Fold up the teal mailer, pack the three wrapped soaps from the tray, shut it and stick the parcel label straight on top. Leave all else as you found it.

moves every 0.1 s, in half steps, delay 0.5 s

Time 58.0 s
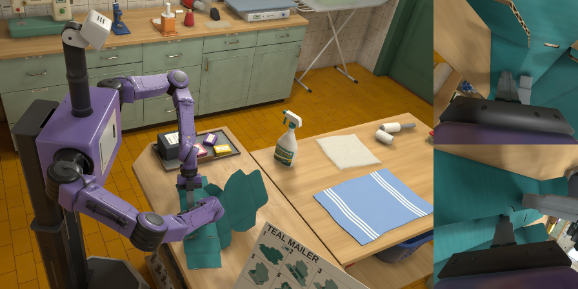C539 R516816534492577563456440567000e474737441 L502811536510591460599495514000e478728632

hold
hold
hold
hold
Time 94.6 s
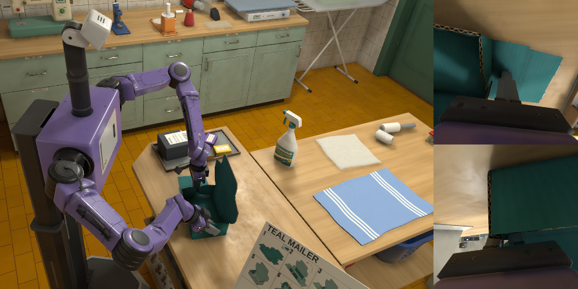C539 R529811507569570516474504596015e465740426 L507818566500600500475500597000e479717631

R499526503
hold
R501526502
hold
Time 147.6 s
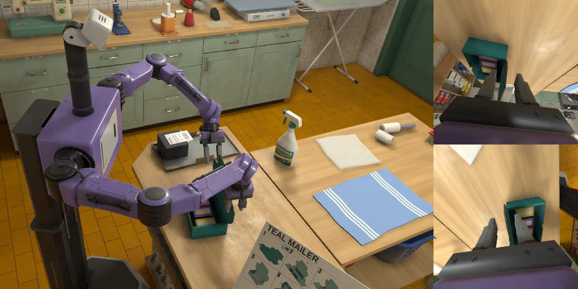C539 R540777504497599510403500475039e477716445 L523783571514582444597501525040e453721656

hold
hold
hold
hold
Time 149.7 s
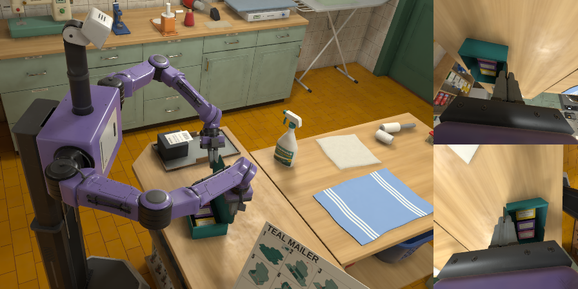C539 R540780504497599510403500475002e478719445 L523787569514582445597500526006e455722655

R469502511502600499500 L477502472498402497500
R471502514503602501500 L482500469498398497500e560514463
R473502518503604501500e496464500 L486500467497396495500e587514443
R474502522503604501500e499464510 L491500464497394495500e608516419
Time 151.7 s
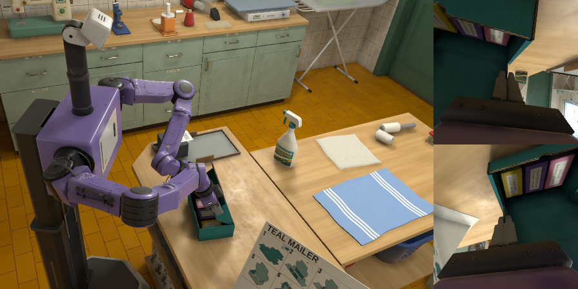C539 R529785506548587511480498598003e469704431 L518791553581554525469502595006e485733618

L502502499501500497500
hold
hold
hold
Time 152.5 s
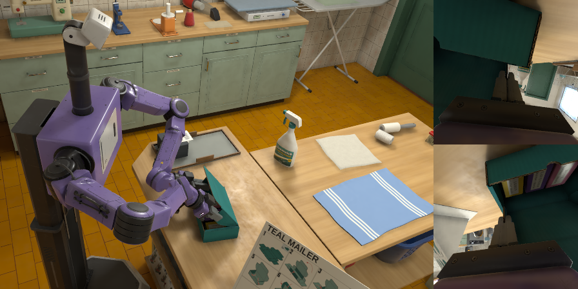C539 R529789505566574516480496598002e466711425 L520795551590533527470504595006e479751615

R500500500
R497498499
R494492497499500503500
R484480493497500506500
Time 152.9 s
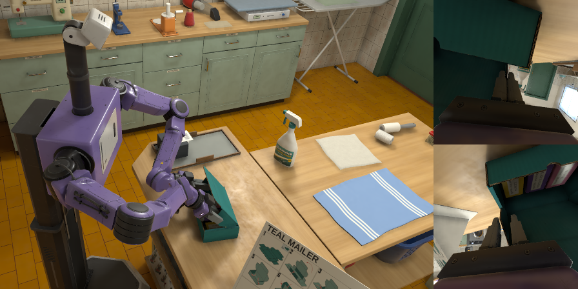C539 R529789504565574516480496598024e466711425 L520795551590533528470504595006e479752615

R480468481495500515500
R483462462490500531500
R492458447486494545500
R505454444482478552500e476446491
R515444454481456550500e483464494
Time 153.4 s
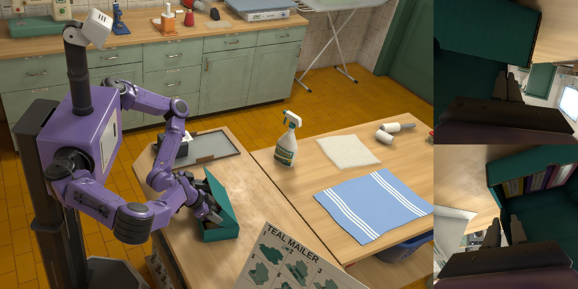C539 R529789504565574516480496598024e466711425 L520795551590533527470504595006e479752615

R521434476483432542500e496486500
R524426493486414536500e509498511
R525422507487404530500e520502523
R522424515488398528500e532502539
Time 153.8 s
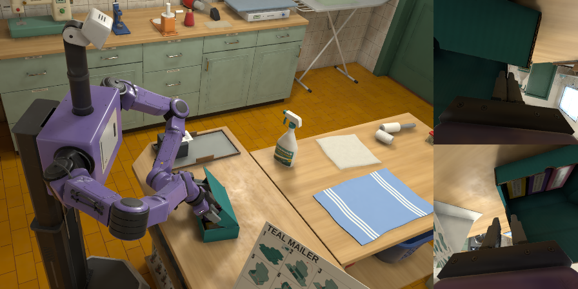C539 R526784500555582513480498598025e463704423 L520795551590533527470504595006e479752615

R518434524485398522500e544504556
R513448539481396515500e550504571
R507464556479396507500e551502581
R503478570476398502500e548502588
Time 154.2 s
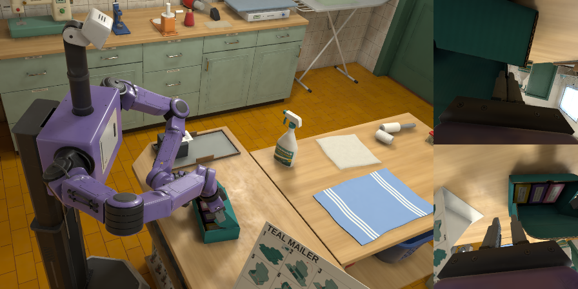C539 R528775494529594516453500588024e462700423 L520795551591533527470504595006e479751615

R501486578476400498500e544502592
R499490574476408495500e535500586
R498494561481424495500e526502570
R498494545486446496500e518502552
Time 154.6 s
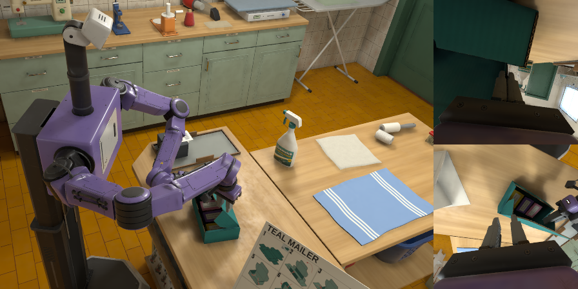C539 R532765497507598518414497551024e467701430 L520795551591533527470504595006e479751615

R501496525492468498500
hold
R500500504
hold
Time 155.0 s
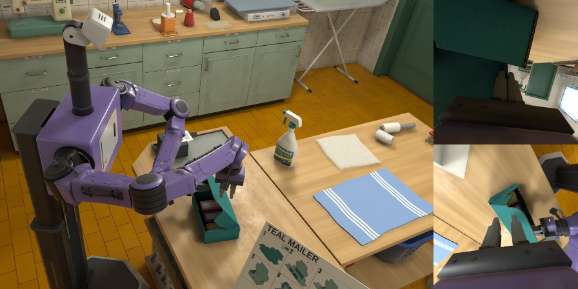C539 R532762507499600507400499500024e474701444 L520795551591533527470504595006e479751615

hold
R500500500
hold
R502500499
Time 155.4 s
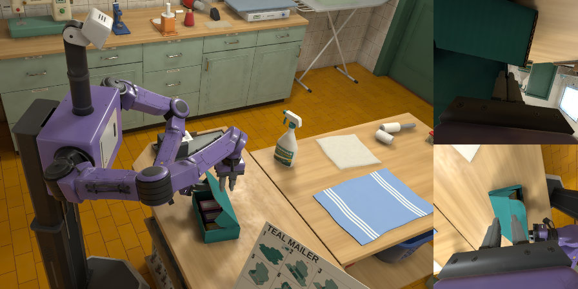C539 R532761513500600500403500476024e477701450 L520795551591533527470504595006e479751615

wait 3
R499504514500500500522
R495506531
R487514558
R480518578
R476524590e514512561
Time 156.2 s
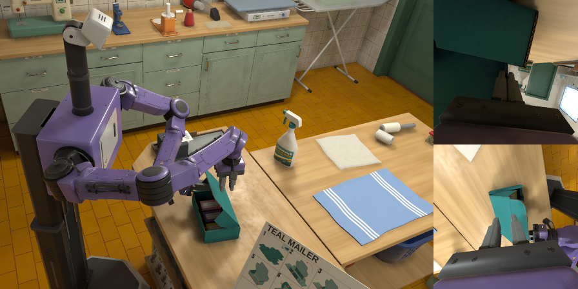C539 R532761513500600500403500475024e477701450 L520795551591533527470504595006e479751615

R474530587500498500500
R474538568
R474544543
R472548519
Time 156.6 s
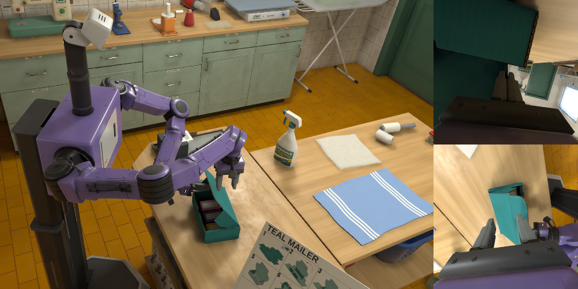C539 R532762517500600500403500475046e477701453 L520795551591533527470504595006e479751615

R470550504
R475550496
R479550496
R490550499501500497500
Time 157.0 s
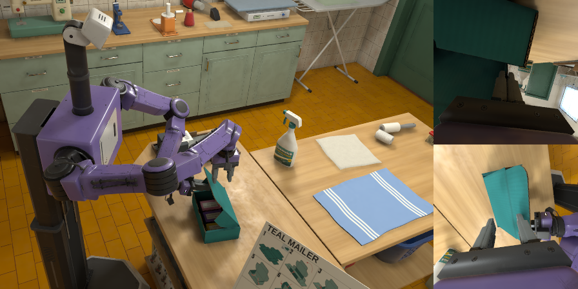C539 R528766530500600500403500475046e479703462 L520795551591533527470504595006e479751615

R498546501e503524494
R503538501501500495500e504524495
R504532500
R503522501
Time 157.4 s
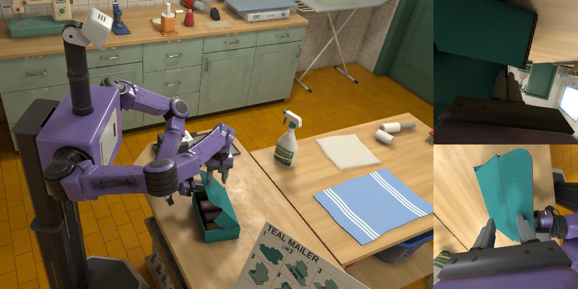C539 R524772532500600500403500474047e480705462 L519796551591532527470504595006e479752615

hold
hold
hold
hold
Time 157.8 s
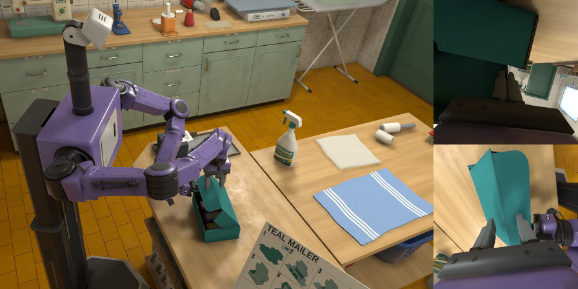C539 R523778532501600500403501475046e480707461 L520796551591532527470504595006e479752615

R502506499501500497483
R502508499503500494500
R507508500503500489500
R505510501504502486496
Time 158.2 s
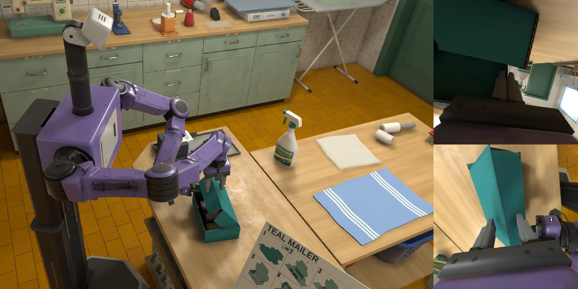C539 R523780532502600500403502474047e481709461 L520795551590533527470504595006e479751615

R507510500504502486500
R507510500505502488500
R504510500
hold
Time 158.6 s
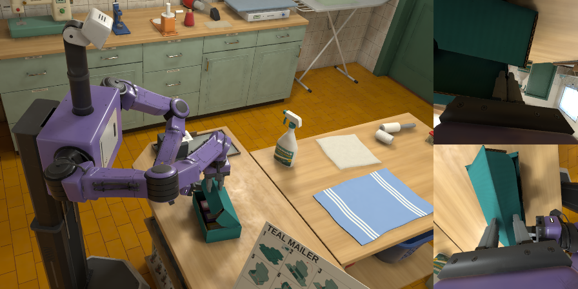C539 R523781532503600501403503474032e480709461 L520795551590533527470504595006e479751615

hold
R504510500499500498500
hold
hold
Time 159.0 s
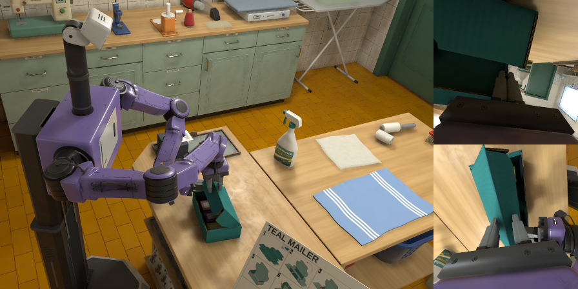C539 R524781532510600503404510474030e480708459 L520795551590532528470503595006e479751615

R504510500499500498492 L499498498500500500510
L499498498500500500507
R503508501500502500500 Le493510504
hold
L497498499
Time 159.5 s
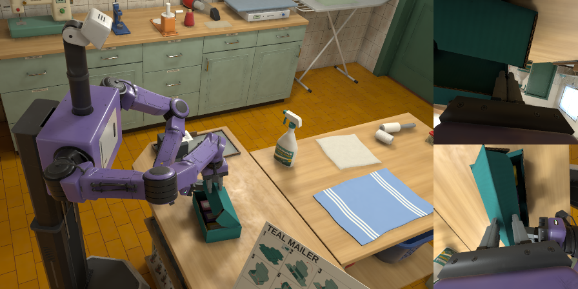C539 R524781532511599503404512474030e480708458 L520795551591532528470503595006e479751615

L489496497501502502500
L477492492506504503500
L462486490517510509500
L450480489529516514500
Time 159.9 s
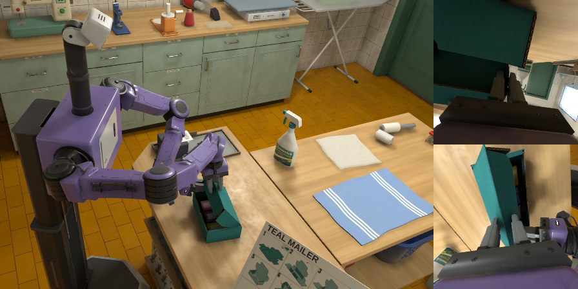C539 R524781532512599503404512474028e480708458 L520795551591532528470503595013e479752615

R500508500501502502506 L445480497542526524500
R503506501 L450484510551530533500
L462484538553526544500
L475484570549516550500
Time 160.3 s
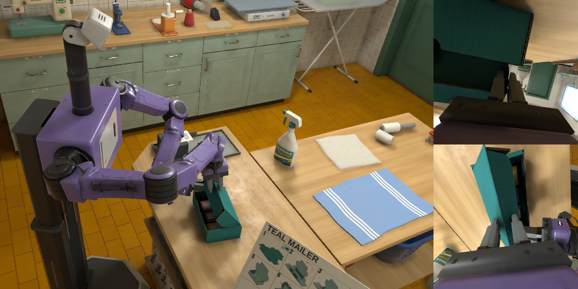C539 R524781532512599503404512474028e480708458 L518795551591533527471501596013e478753616

R503506501500500500500 L495482607543500554500
R502506499501500497500 L513482635534488552500e470434596
R500512500502500492500 L530482656528476549500e455438602
R497516499505498485500 L541482668523468544500
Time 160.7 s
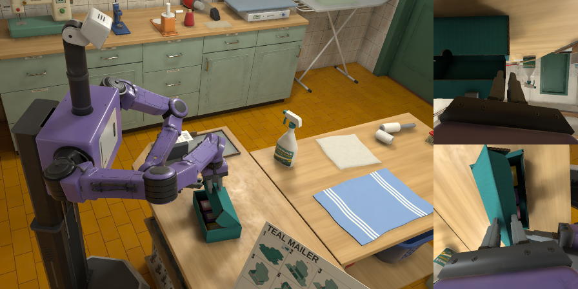C539 R524782532511599503404512474026e480708458 L510791550589538523485478596013e478753617

R492524498507498475500 L543482676523458540500
R485530495509496467500e492504458 L544484680528450537500
R482534492510498462500 L535486678533440537500e484436532
R480538493513498458500 L525488668538434538500e511422503
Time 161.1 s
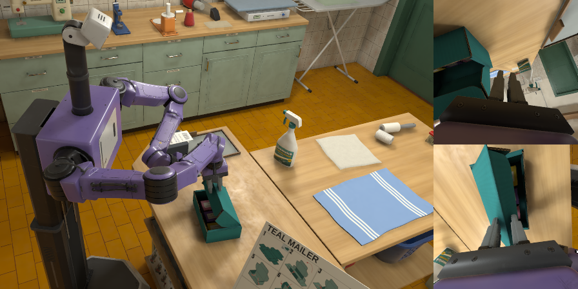C539 R524782532512599503404513475026e480708458 L509788566577555532496454589013e477743628

R480538493513498458500e494508473 L506490642542430541500e543398466
R483540494513498458500e495514475 L488492615546428543500e567382427
R484540493513498458500e498522480 L469492587549426546500e580376390
R485538495512498461500e500532484 L457490566550424547500e581386359
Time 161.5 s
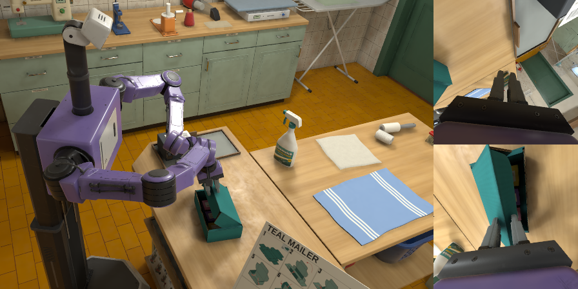C539 R522785532525597507407526474026e479708454 L515786592556563554489441580013e469734642

R488532495509500467500 L448488542548424548500e575410337
R492524498507500475500 L445488520544426544500e564444330
L453490502534436536500e548472343
L464494493525450527500e532494375
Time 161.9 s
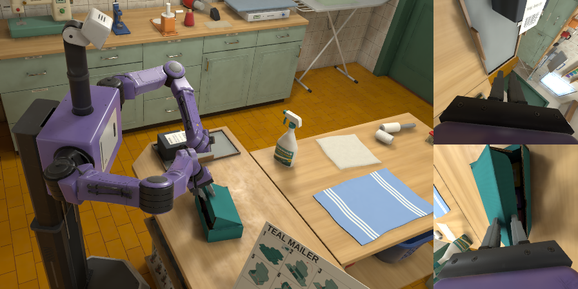C539 R519791531546588513416548476026e478709449 L516785614518556581480422559013e473721640

R497502499501500497500 L477496492513468515500e518500418
L488500495507482508500e508504458
hold
R500502500
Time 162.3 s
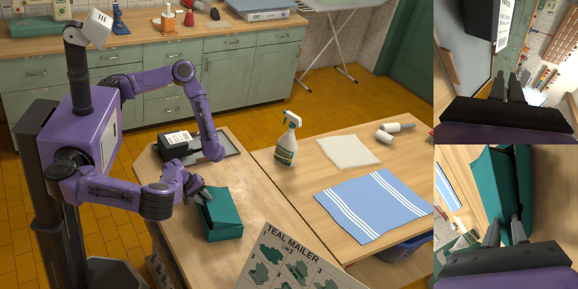C539 R518795531561578517425563479026e478714447 L508784620473532591486405529013e485706617

hold
hold
R503502501498500508514
R506502503495500519500
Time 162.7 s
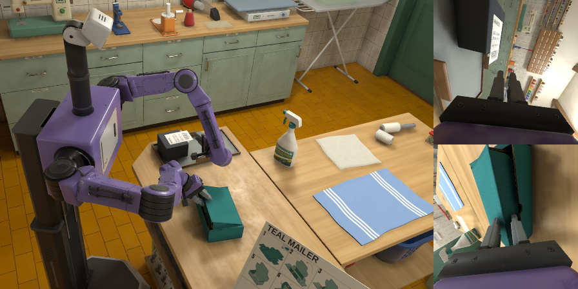C539 R517796531562576517427565480026e478715447 L505784619455521587490402518013e488705602

R511504503491502533500
R515506505487502546500e506480531
R510506506484502556500e507486533
R503504505484502560500e508498534
R495506503483502563500
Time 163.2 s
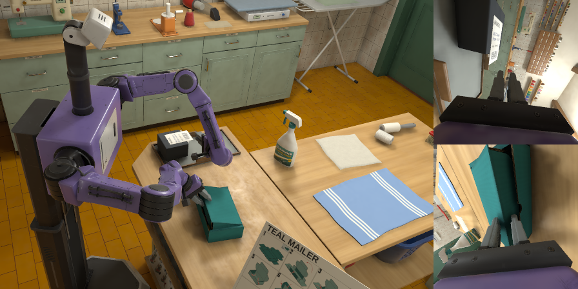C539 R517796531561577517426564479026e478715447 L504784619454521586490402518013e488705601

R489512502484500565500
R484520500486500564500
R481526499487500558500
R483530498489500545500
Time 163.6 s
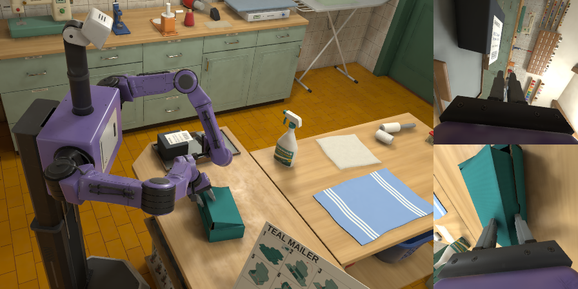C539 R519797531542590510413543477040e479712451 L505784619454521586490402518013e488705601

R485528497493500532500
R489522497
R492514498498500508500
hold
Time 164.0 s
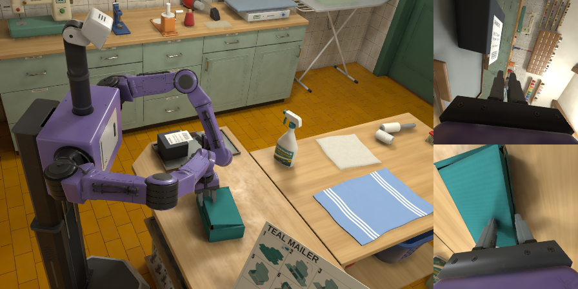C539 R518798531509600502404510475040e481713457 L505784619454521586490402518013e488705601

R497506499
hold
hold
hold
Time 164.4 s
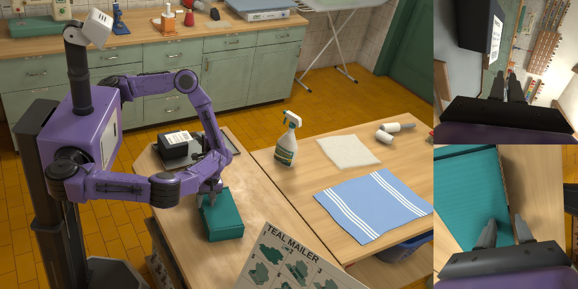C539 R516802531492600499404492475040e482718463 L505784619454521586490402518013e488705601

R497498499498500501496e500508496 L499510503500500500517
R499488498e499502494 L496522505500502500500
R505472497501504502500e498492489 L492542509
R514456492503512501500 L488558511500504500500
R529442479505534501500 L485560518
R543438466508556502500 L482554524
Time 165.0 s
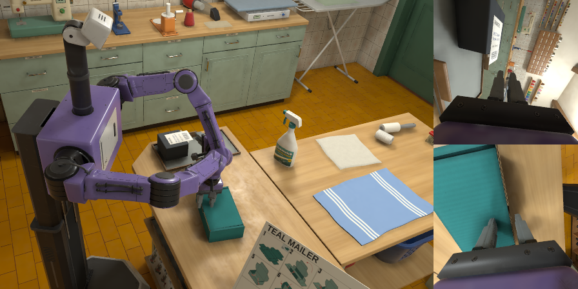C539 R516802531492600498404492475040e482718463 L504784619454521586490402518013e488705601

R560434452511578503500e490464455 L479538533
R570434441514592504500e489470449 L478526538
R574436439514598504500e485468451 L477516541
R570440441514594504500e486470455 L479512540
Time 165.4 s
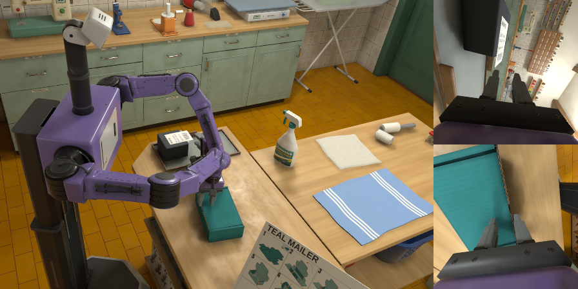C539 R517798530491600499403491478036e482717462 L503790621455521587490402518030e489709602

R556454454509574504500e487474469 L483508535
R538466466505552501500e493486479 L485506527
R522480483503530501500e496492489
R511492491
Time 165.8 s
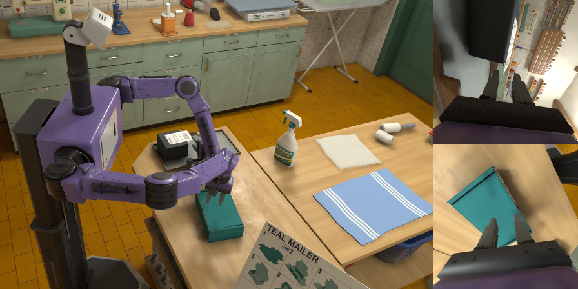C539 R525788523491599508402490517036e480712456 L500796626456520587491402518030e489714605

L499500503
hold
hold
hold
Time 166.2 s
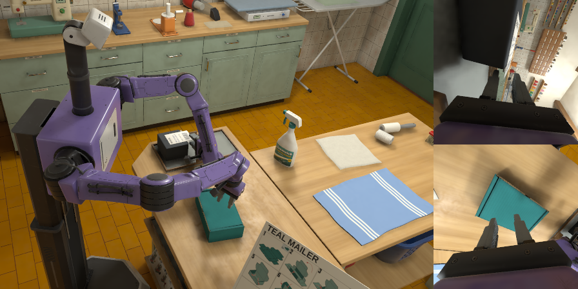C539 R534781516495599516416487553036e478707450 L498798631456521587490402518030e488715610

L500500500500500500470
hold
hold
L500500500
hold
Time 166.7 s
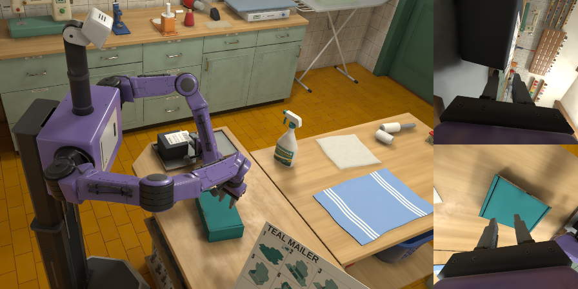C539 R535780515495598517419487557036e478707450 L497798632456521587490402518030e488715611

hold
L500500500
L500498500
L500496500
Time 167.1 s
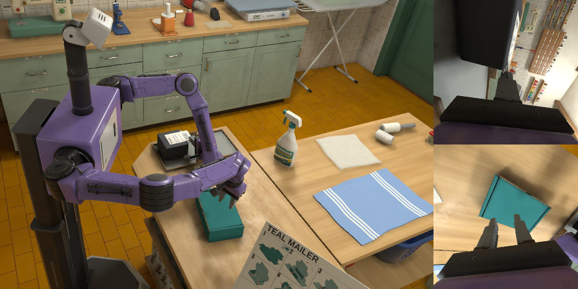C539 R535780515496598517419487557036e478707450 L497797632456520587491402518000e488715611

L500490500
L500482500
L500468500e494476510
L500456500
L500442500
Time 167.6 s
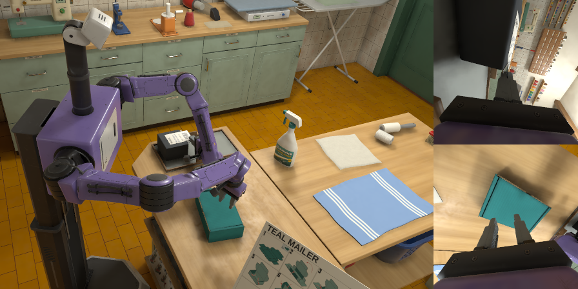C539 R535780515495598517419487557036e478707450 L497797632456520587491402518000e488714611

L500438500
L500442500
L499454498
L499472498
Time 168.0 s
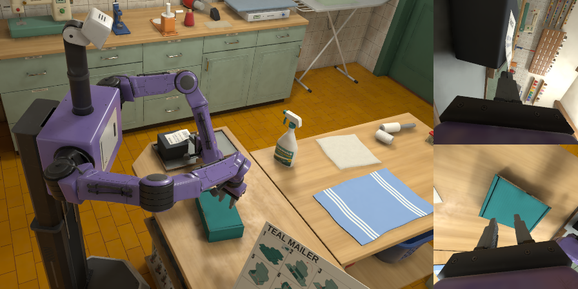C539 R535780515495598517419487557036e478707450 L497794632456521587491402518000e487712611

hold
hold
hold
hold
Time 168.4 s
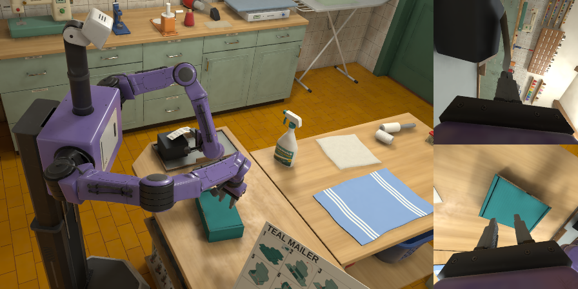C539 R535780515495598517419487557036e478707450 L498785632456521587490402519000e486704612

L512498505500508500500e499506510
L528498512500520500500
L555500524501536502500
L581500532503552501500
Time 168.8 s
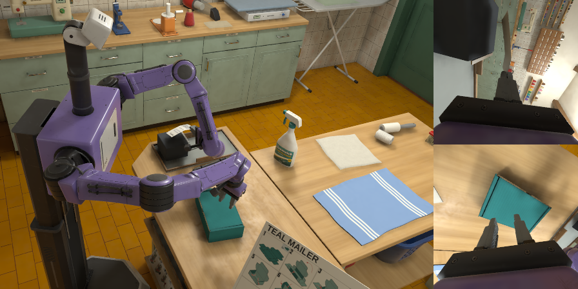C539 R535780515495598517419487557036e478707450 L497783632456521587490402518000e485701612

R501500502501506502500 L609500529503568501500e492512530
R505500504502512503500 L629498523500582500500
R510500506504524507500 L642498506496590500500
R516500507503534510500 L647496487494594501500e471528574
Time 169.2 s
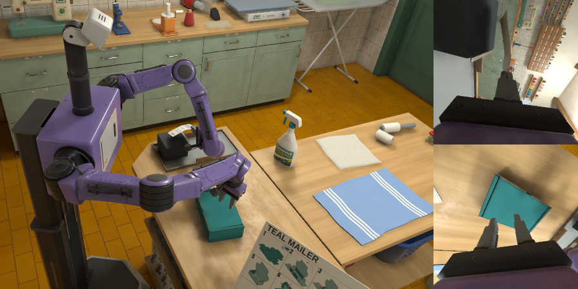C539 R535780515495598517419487557036e478707450 L500783633460521589491402519000e485702613

R519500510504542511500 L646494465489596502500e467524575
R520500511505546513500 L640490443486596504500e464512569
R522500510506548515500 L628486422483596507500
R522500510506550515500 L614484402483596510500
